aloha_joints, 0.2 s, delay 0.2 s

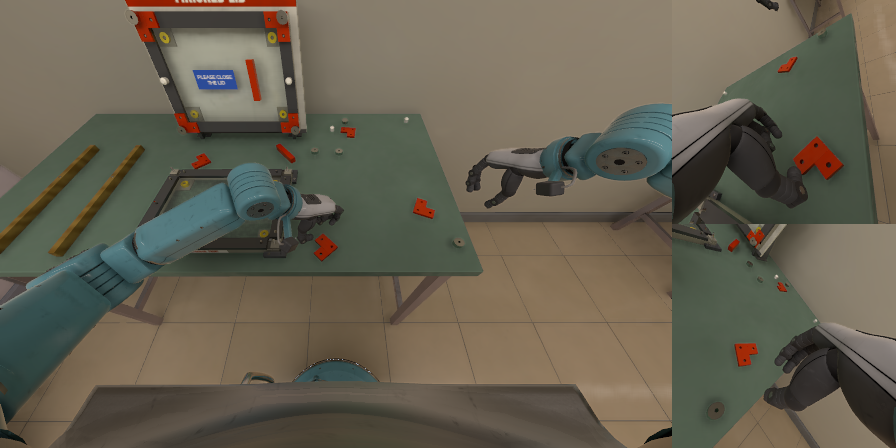R joints 84 78 -77 120 69 -56 29, 493 -319 138, 1 0 -100, 95 31 1, 34, tips 15 22 125, 24 71 125, 6 71 125. L joints 54 30 -59 116 44 -73 19, 454 34 49, 0 -1 -100, -63 77 0, 31, tips 16 -14 110, 16 -78 111, 6 -43 75. Torso joints 257. Base. Head 0 55. Camera 160 0 501, 57 0 -82, 0 -100 0
[0.949, 0.523, -1.035, 2.022, 0.776, -1.273, 0.327, 0.33, 0.016, -0.014, 0.110, 0.016, -0.078, 0.111, 0.006, -0.043, 0.075, 1.466, 1.358, -1.345, 2.088, 1.205, -0.971, 0.502, 0.35, 0.015, 0.022, 0.125, 0.024, 0.071, 0.125, 0.006, 0.071, 0.125, 0.257, 0.000, 0.000, 0.000, -0.001, 0.961]

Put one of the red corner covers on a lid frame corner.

[0.904, 0.505, -1.052, 2.018, 0.665, -1.277, 0.415, 0.27, 0.017, -0.019, 0.107, 0.016, -0.075, 0.107, 0.006, -0.043, 0.074, 1.466, 1.358, -1.345, 2.088, 1.205, -0.971, 0.501, 0.35, 0.015, 0.022, 0.125, 0.024, 0.071, 0.125, 0.006, 0.070, 0.125, 0.257, 0.000, 0.000, 0.000, 0.001, 0.961]
